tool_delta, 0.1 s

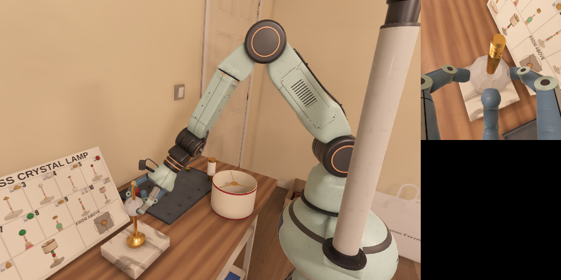R -186 448 572, -57 73 -37, -25 28 93, 48, tips 0 -39 136, 30 19 148, 18 -10 95. Base. Camera 612, 2 35 93, 100 -7 0

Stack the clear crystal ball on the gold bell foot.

R477511527500500500485t500502500i497495498m500500500 B500500500
